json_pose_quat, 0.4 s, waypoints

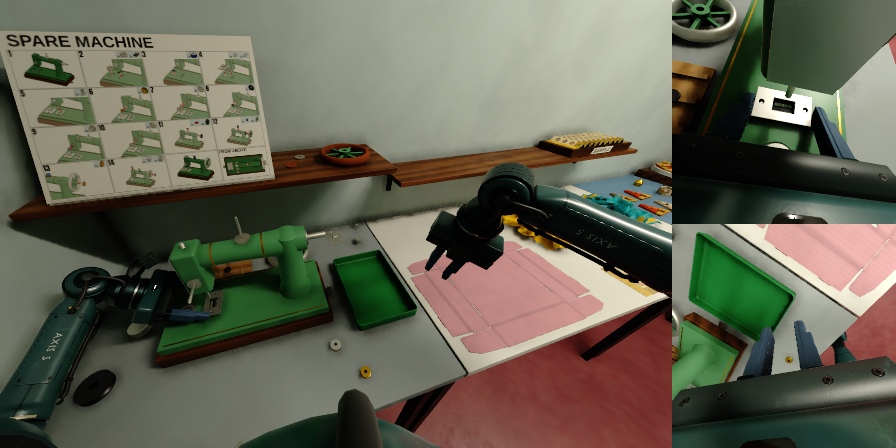R 455 -185 991, 15 15 -98, -43 -88 -20, 26. L 418 343 874, 29 -78 -56, -94 -34 0, 69. Base. Head 4 36. Camera 116 6 1345, 80 6 -59, 7 -100 0
{"right": {"position": [0.455, -0.185, 0.991], "rotation": [0.092, -0.968, 0.225, -0.055], "gripper": 0.026}, "left": {"position": [0.418, 0.343, 0.874], "rotation": [0.269, 0.723, -0.506, 0.386], "gripper": 0.069}, "base": [0.000, 0.000, 0.000], "head": [0.072, 0.633]}

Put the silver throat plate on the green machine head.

{"right": {"position": [0.455, -0.186, 0.991]}, "left": {"position": [0.418, 0.343, 0.870], "rotation": [0.267, 0.727, -0.502, 0.384], "gripper": 0.059}}
